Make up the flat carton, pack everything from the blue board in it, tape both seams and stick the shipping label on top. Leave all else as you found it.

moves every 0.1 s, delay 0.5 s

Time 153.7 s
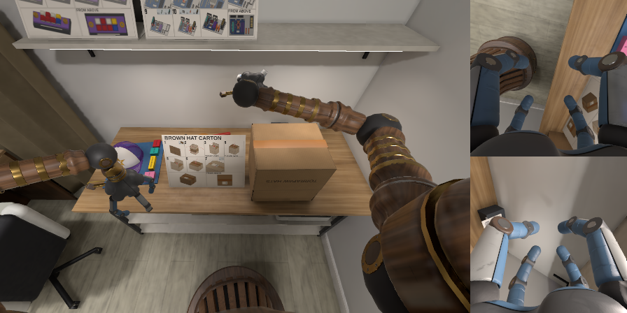C552 R525609436520544587558422526053t500464679i536500679m500536679r464500679e610594347 L401679334501600493418505557100t500560679i560500679m500440679r440500679e334569268

B531553524
B532555525
B532554525
B530552524
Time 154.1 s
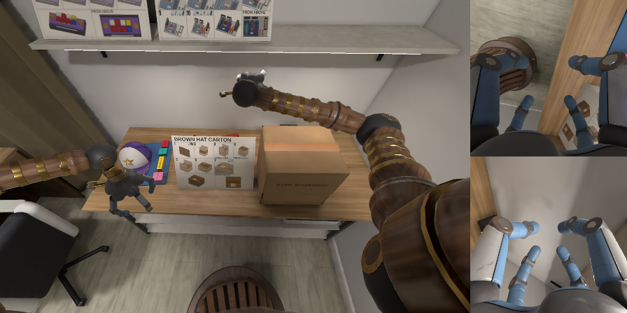C552 R524610436520544588558423526053t500464679i536500679m500536679r464500679e608594347 L399679334501600493418505557100t500560679i560500679m500440679r440500679e332569269

B528548522
L502498498 B524542520
B520534516
R505499498 B515525511
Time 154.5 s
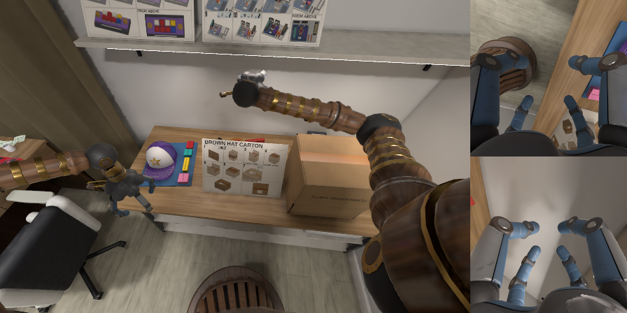C552 R525609436520544588557422526053t500464679i536500679m500536679r464500679e610594347 L401679334501600493418505557100t500560679i560500679m500440679r440500679e334569268

B509514507
hold
hold
hold
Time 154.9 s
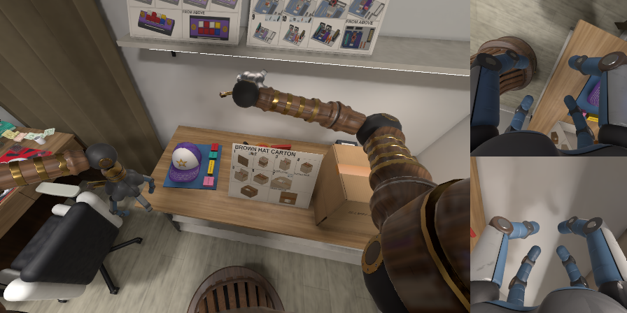C552 R525609435521544587557422526053t500464679i536500679m500536679r464500679e611594346 L401679333502600493418505557100t500560679i560500679m500440679r440500679e335569267

hold
hold
hold
hold
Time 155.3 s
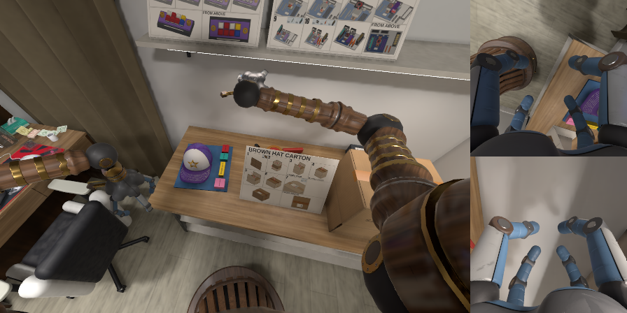C552 R526609435521544587557422526053t500464679i536500679m500536679r464500679e613594346 L402679333502600493418505557100t500560679i560500679m500440679r440500679e336568267

hold
hold
R511503491497500501500
R520509483494500501500
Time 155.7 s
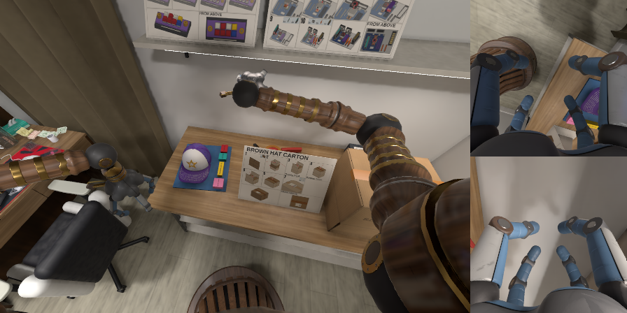C552 R525609436520544588557422526053t500464679i536500679m500536679r464500679e610594347 L400679334501600493418505557100t500560679i560500679m500440679r440500679e333569268

R531514475491500502500e527509481
R539517469489500503500e535510474
R544519465487500503500e535512470
R546521463485500503500e536513466
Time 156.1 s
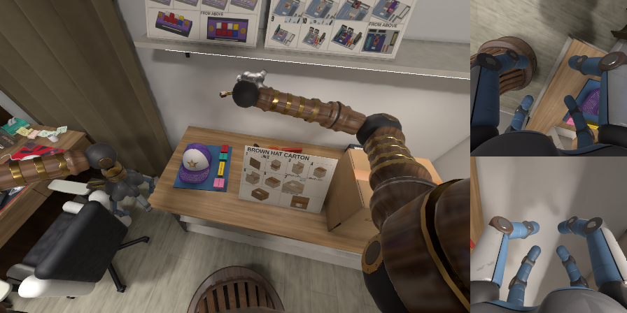C552 R525609436520544587557422526053t500464679i536500679m500536679r464500679e610594347 L401679334501600493418505557100t500560679i560500679m500440679r440500679e334569268

R546522462485500503500e535513463
R546522463485501503500e533512461
R546525467485501503500e530512460
R545528474485500503500e526511460
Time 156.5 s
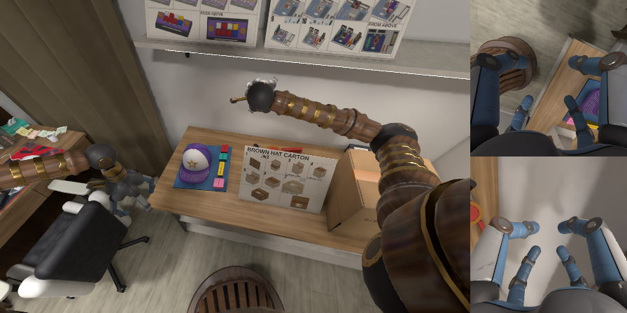C552 R537616425519555581560428535053t500464679i536500679m500536679r464500679e622598338 L401679334502600493418505557100t500560679i560500679m500440679r440500679e334569268

R539537494486500503500e517511470
R533543515488501502500e505510485
R526546529490501502500e496510498
R521546535491500502500e492508506
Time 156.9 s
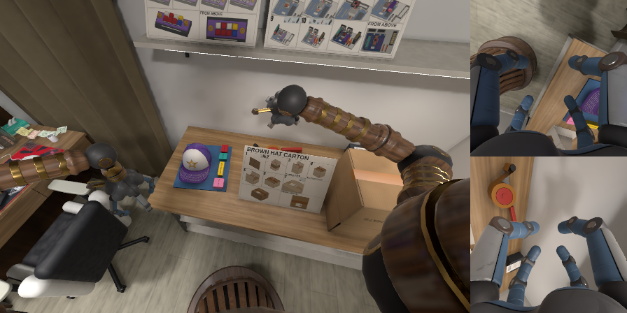C552 R556626409515572568563440549053t500464679i536500679m500536679r464500679e637604321 L400679334501600493418505557100t500560679i560500679m500440679r440500679e333569268

R519546536491500502500e488506514
R517546534490500502500e483506519
R513547531487500503500e478503526
R509548528484500504500e473499533
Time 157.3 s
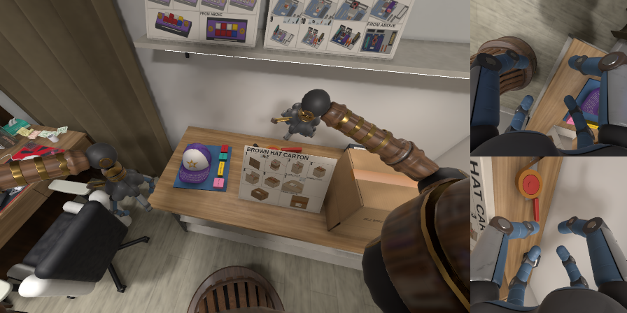C552 R573642406512584553565453560053t500464679i536500679m500536679r464500679e645609307 L400679334501600493418505557100t500560679i560500679m500440679r440500679e333569269

R506544524484500504500e469498535
R504538520485500503500e467498534
R503534517486500503500e464497535
R502529514488500502500
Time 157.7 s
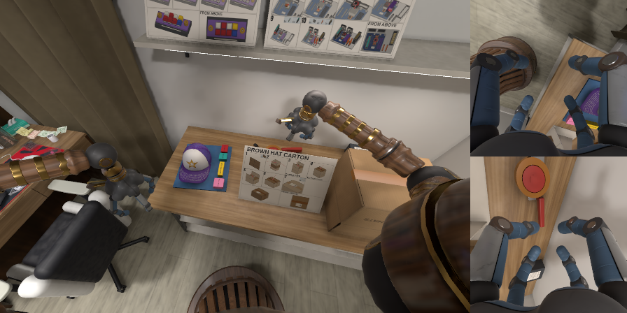C552 R582664420509592539567466566053t500464679i536500679m500536679r464500679e640612311 L400679334501600493418505557100t500560679i560500679m500440679r440500679e333569268

R502521511491500502500
R501511505
hold
hold
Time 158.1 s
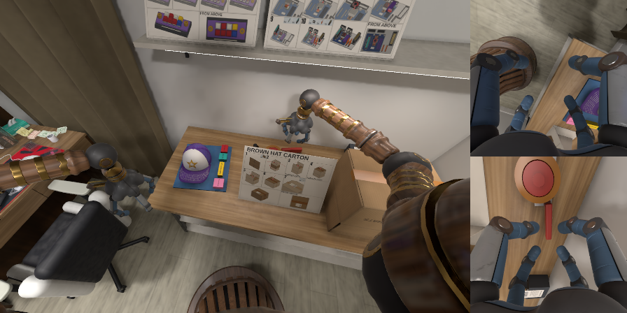C552 R585684430503599514568487572053t500464679i536500679m500536679r464500679e628611325 L400679334501600493418505557100t500560679i560500679m500440679r440500679e333569268

hold
hold
hold
R499499500
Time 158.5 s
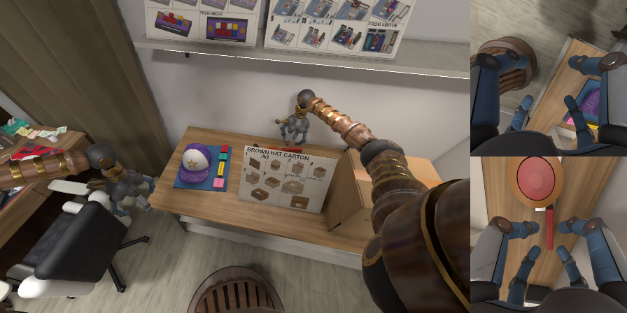C552 R586695435499600499568501573053t500464679i536500679m500536679r464500679e617610335 L401679334501600493418505557100t500560679i560500679m500440679r440500679e334569267

hold
R499499499
hold
hold
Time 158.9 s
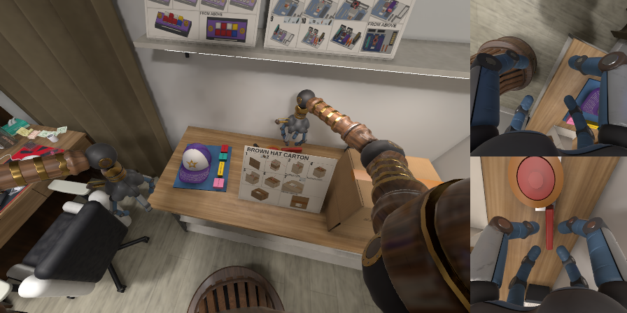C552 R586694435500600500568500573053t500464679i536500679m500536679r464500679e617610335 L400679334501600493418505557100t500560679i560500679m500440679r440500679e333569268

R500500499
R500508499
R500518499
R500525499
R501527499
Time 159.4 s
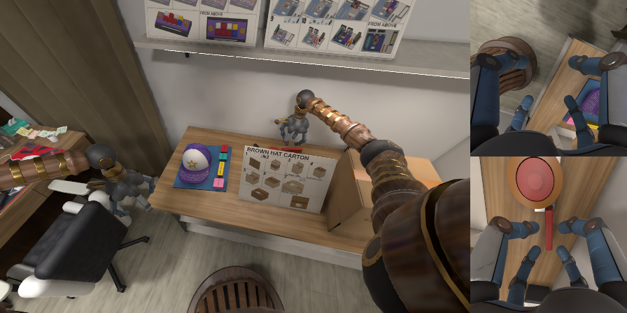C552 R586694435500600500568500573053t500464679i536500679m500536679r464500679e617610335 L400679334501600493418505557100t500560679i560500679m500440679r440500679e333569268

R500523498500500500500e488505505
R500518498
R501515499
R500516498
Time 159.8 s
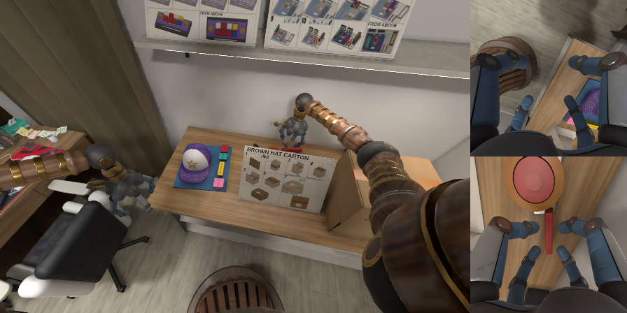C552 R586700435500600500568500573053t500464679i536500679m500536679r464500679e615612335 L400679334501600493418505557100t500560679i560500679m500440679r440500679e333569268

R500514499
R500513499
R500507499
hold
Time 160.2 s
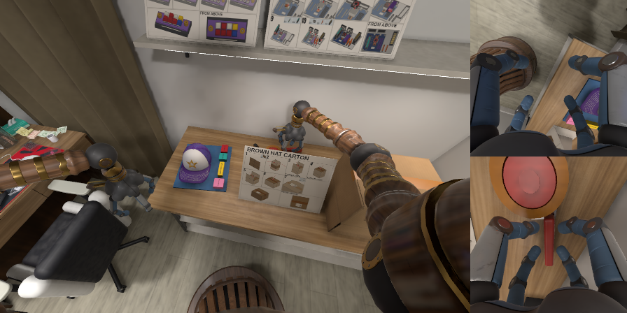C552 R586710435500600500568500573053t500464679i536500679m500536679r464500679e611615336 L401679334501600493418505557100t500560679i560500679m500440679r440500679e333569268

hold
hold
hold
hold
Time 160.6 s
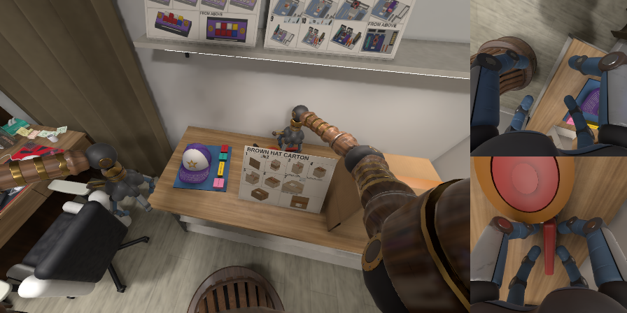C552 R586717435500600500568501573052t500464679i536500679m500536679r464500679e608618336 L400679334501600493418505557100t500560679i560500679m500440679r440500679e333569268

hold
R500498498
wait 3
Rt500505500i495500500m500495500r505500500
hold
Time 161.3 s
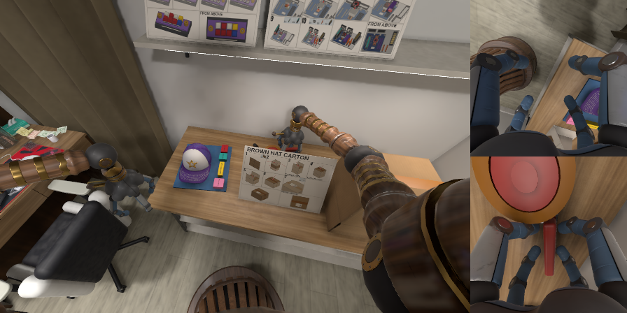C552 R586717435500600500568500573053t500464679i536500679m500536679r464500679e608618336 L400679334501600493418505557100t500560679i560500679m500440679r440500679e333569268

Rt500505500i495500500m500495500r506500500
Rt500505500i495500500m500495500r506500500
Rt500505500i495500500m500498500r506500500
Rt500505500i500500499m500500499r506500500
Rt500505500i501500500r506500500
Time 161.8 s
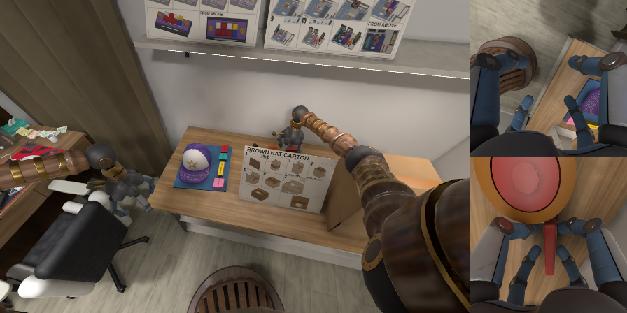C552 R586717435500600500568500573048t500467679i534500679m500534679r466500679e608618336 L401679334501600493418505557100t500560679i560500679m500440679r440500679e333569268

Rt500501499i497500499m500498499r503500498
Rt500509495i482500493m500483494r515500492
Rt500518489i469499483m500470484r527500483
Rt500518490r526501484
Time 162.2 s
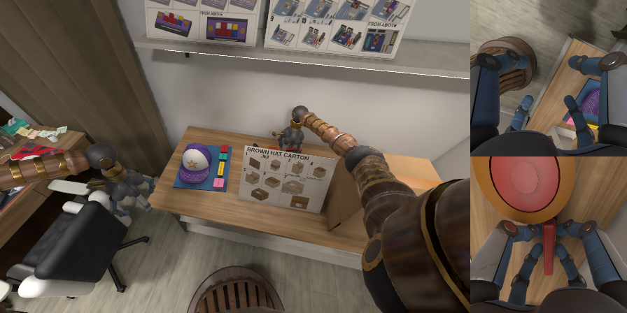C552 R586717435500600500568500573038t500473679i529500679m500530679r472500679e608618336 L401679334501600493418505557100t500560679i560500679m500440679r440500679e333569268

Rt500516491i477496487m497479488r522504487
Rt500518490i475495485m495477487r523505486
Rt500520488i471494482m495474484r526505483
Rt500522487i468494480m495471482r529506481
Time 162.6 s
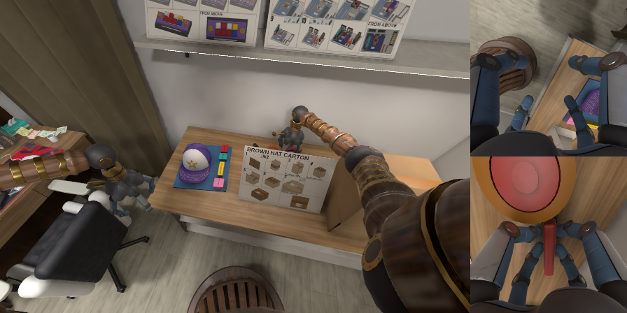C552 R586717435500600500568500573031t500476678i526502678m501526678r477499678e608618336 L400679334501600493418505557100t500560679i560500679m500440679r440500679e333569268

Rt500522486i468493480
Rm494471482
Ri469492480r529507481
hold
Ri469491480m493471482
hold
Rt501522486i469490479r528508481
R500492499
R500480499t501522486i469489479m492471481r528509481
R500465498501500500500e513487500
R499452496502500500500t501523486i468488479m491472483r528510482e521484496
R499445492506500499500e528487489
R498448488510500499500t501523486i468487479r528511482e531493481
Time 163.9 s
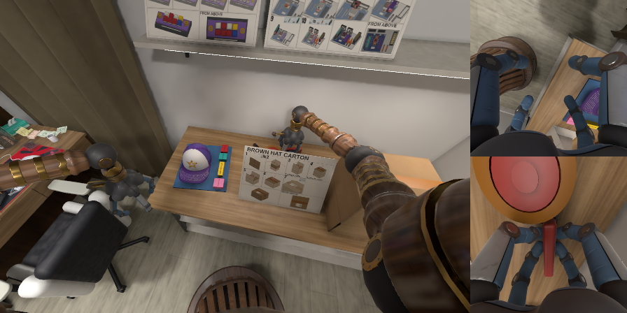C552 R586717435500600500568500573026t500478677i524503677m503523676r480497676e608618336 L400679334501600493418505557100t500560679i560500679m500440679r440500679e333569268

R498453486512500499500e530496478
R497453484513500499500e529497476
R496450483515500498500t501523485i468486479m489472483r528512482e528497474
R495448480516500498500t501524485e526497474
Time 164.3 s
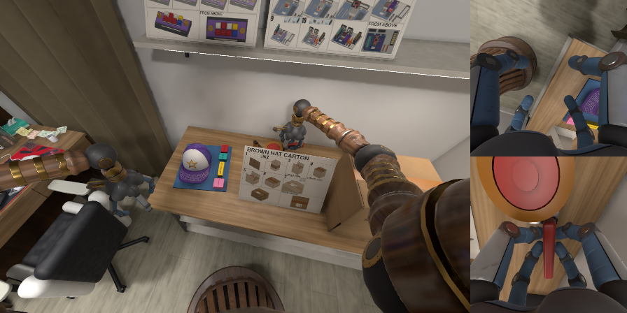C552 R586703434501600503568497573026t500477677i524502677m503523676r480497676e616614333 L400679334501600493418505557100t500560679i560500679m500440679r440500679e333569267

R494447476515500498500t501524485i468485478e523496476
R493448473513500498500t501524485m488472483e519495479
R491450471510499499500t501523485i468485478r527513482e516492484
R490451469508500499500t501523485i468484478e513492488
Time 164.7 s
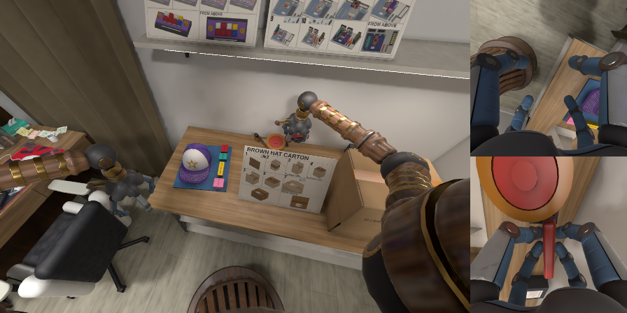C552 R585682430506598521568480571026t500477678i524502677m503523676r480497676e631612322 L400679334501600493418505557100t500560679i560500679m500440679r440500679e333569268

R490452467507500500500t502523485m487473483e511490491
R489452467507499500500t502524485e511488492
R490451468506497500500t502524485i468484478m486473483r527514482e511487493
R489454474506489502500t502524485e513489486
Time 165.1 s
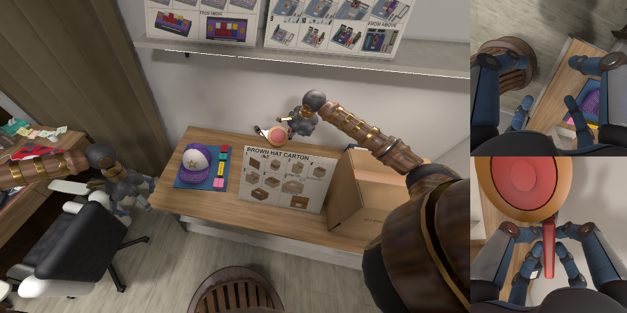C552 R582659421511589544566460564027t500477678i524501677m504523676r480497676e642610311 L400679334501600493418505557100t500560679i560500679m500440679r440500679e333569268

R489460481505480505500t502524485i468483478e517492475
R490468489505473506500t502524484m485473483e517497468
R492474496505470507500t502524484e515504466
R493478499507470507500t502524484i468482477r527515482e510509468
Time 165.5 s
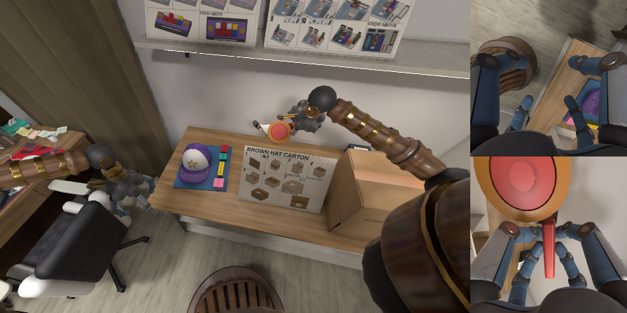C552 R578637407513582556564450558027t500476678i524501677m504523676r480497676e648606305 L400679334501600493418505557100t500560679i560500679m500440679r440500679e333569268

R492479500509470508500t502524484m484473483e506512471
R492479500511471508500t502524484e502514476
R493479501512473508500t502525484e499516482
R494482501511478507500t502525484m483474483e496516490
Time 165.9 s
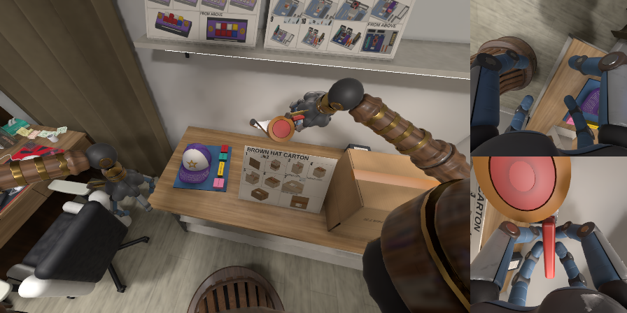C552 R572620399493577564549447569027t500476678i524501677m504523676r480497676e655602295 L400679334501600493418505557100t500560679i560500679m500440679r440500679e333569268

R495487500509484506500t502525485e495515495
R497491500506490504500t502525485m482473483
Rt502525485r527516483
Rt503525485
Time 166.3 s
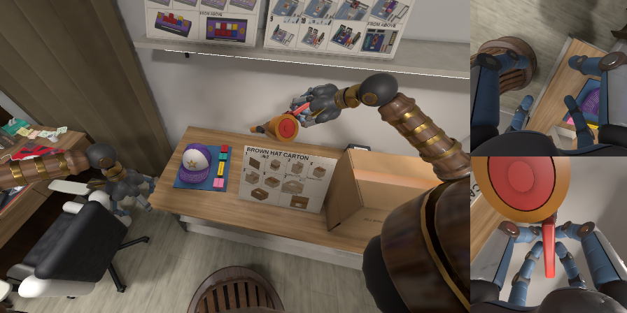C552 R567611399459567562520440578027t500476677i524500677m504523676r480497676e658605282 L400679334501600493418505557100t500560679i560500679m500440679r440500679e333569268

Rt503525484
R500499498499500502500t503525484m481473482r527516482
Rt503525484
R500498499t503525484m480473482 B500500499
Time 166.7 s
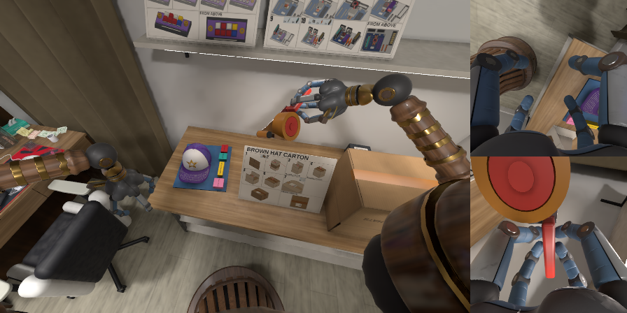C552 R564605399439555557504430571027t500476677i524500677m504523676r480497676e657611278 L400679334501600493418505557100t500560679i560500679m500440679r440500679e333569268

Rt503525484 B499497494
Rt503525484 B497493484
Rt503525484r527517482 B495488474
R504499498499500501500t503525484m479473482 B494483464
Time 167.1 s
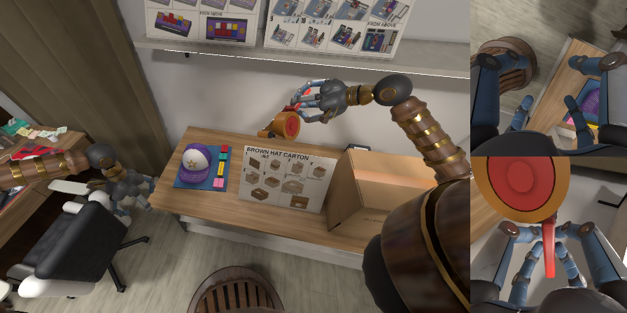C552 R564605399438554557505430571027t500476677i524500677m504523676r480497677e656612278 L400679334501600493418505557100t500560679i560500679m500440679r440500679e333569268

Rt503525484 B492479455
Rt503525484 B490476447
Rt503525484 B489473440
R501498497t503525484 B488470434
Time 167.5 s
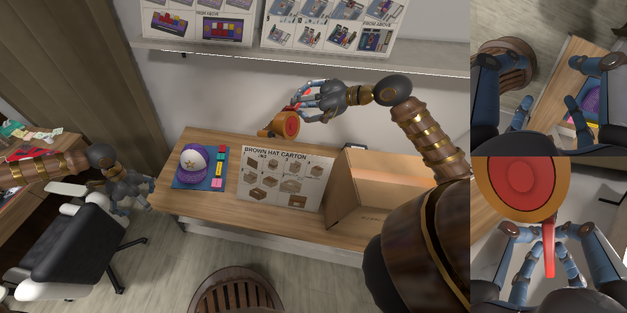C552 R564605399438554557505430571027t500476677i524500677m503523676r480497677e658612278 L401679334502600493418505557100t500560679i560500679m500440679r440500679e334569268

Rt503525484 B486468429
Rt503525484r526518482 B485467425
Rt503525483 B485466422
R500498498499500500500t503525484r526518483 B485465421
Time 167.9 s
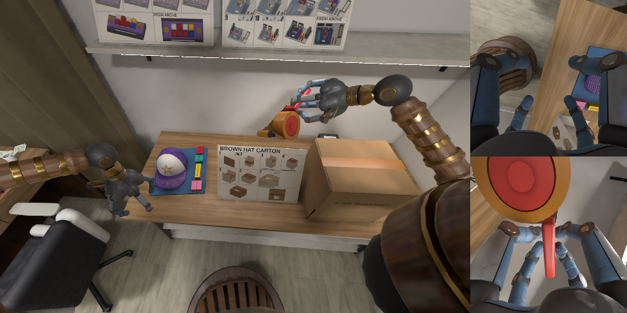C552 R564605399438554557505430571027t500476677i524501677m503523676r480497677e657612277 L401679334502600493418505557100t500560679i560500679m500440679r440500679e334569268

R500498498t504525484 B485465421
Rt504525484 B485465423
Rt504525484 B485467426
Rt504525484r526518483 B486469431
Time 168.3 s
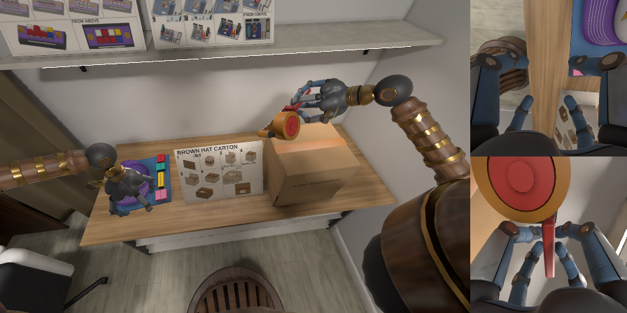C552 R564605399438554557505430571027t500476677i524501677m503523676r480497677e657612277 L400679334501600493418505557100t500560679i560500679m500440679r440500679e333569268

Rt504525484 B488472436
Rt504525484 B490474442
Rt504525484 B491478450
Rt504525484r525519483 B493481459
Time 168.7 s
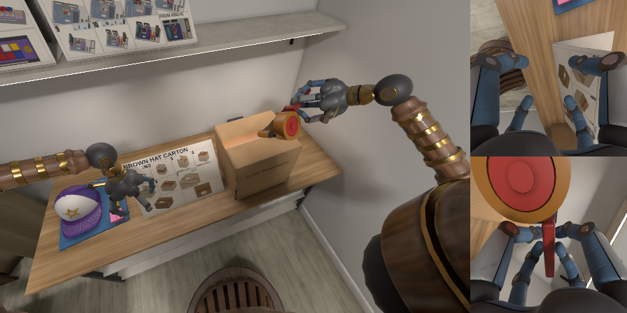C552 R564605399438554557505430572027t500476677i524501677m503523676r480498677e656611277 L400679334501600493418505557100t500560679i560500679m500440679r440500679e333569268

Rt504525484 B494485468
Rt504525484 B496490477
Rt504525484 B498495488
Rt504525484
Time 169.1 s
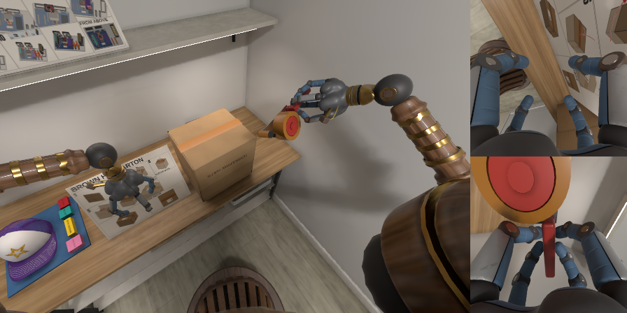C552 R564605399438554557505430571027t500476677i524501677m503523676r480498677e656611278 L400679334501600493418505557100t500560679i560500679m500440679r440500679e332569268

Rt504525484
Rt504525484i467482477
Rt504525484
Rt504525484
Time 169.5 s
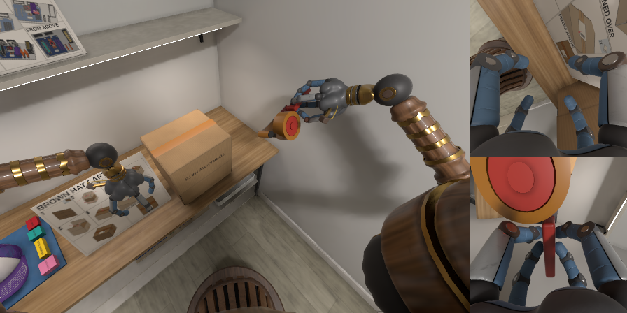C552 R564605399438554557505430571027t500476677i524501677m503523676r480498677e655611278 L400679334501600493418505557100t500560679i560500679m500440679r440500679e332569268

Rt504525484
Rt504525484
R499498499499500501500t504525484
Rt504525484
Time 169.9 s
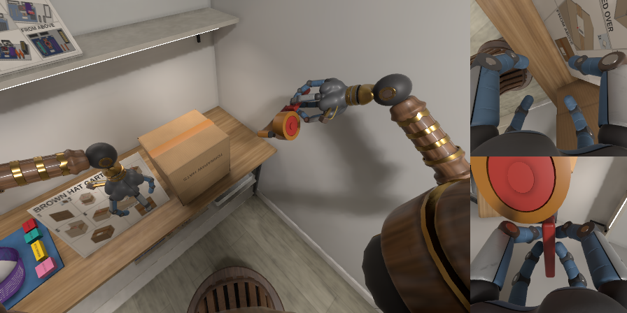C552 R564605399438554557504430572027t500476677i524501677m503523676r480498677e657611278 L400679334501600493418505557100t500560679i560500679m500440679r440500679e334569268

Rt504525484
Rt504525484e496506504
Rt504525484e488519507
Rt504525484e482527510
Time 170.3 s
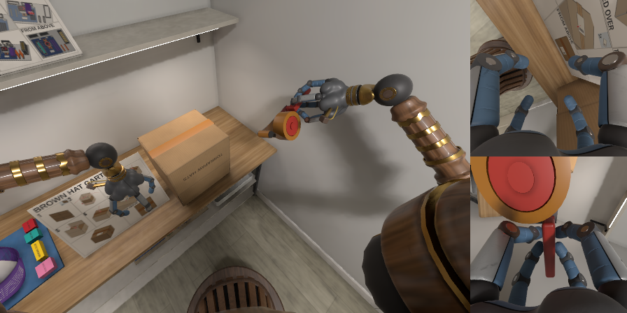C552 R564605399438554557505430571027t500476677i524501677m503523676r480498677e656611278 L400679334501600493418505557100t500560679i560500679m500440679r440500679e333569268

Rt504525484e480529511
Rt504525484e479528512
Rt504525484e478526512
Rt504525484e477524512
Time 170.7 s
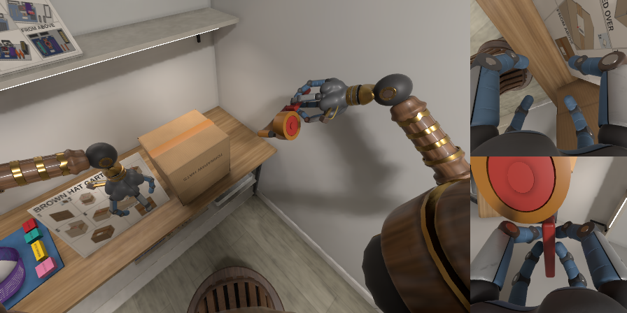C552 R564605399438554557505430572027t500477677i524501677m503523676r480498677e656613278 L400679334501600493418505557100t500560679i560500679m500440679r440500679e333569268

Rt504525484e477523512
Rt504525484e477521513
Rt504525484e477519513
Rt504525484e477518513
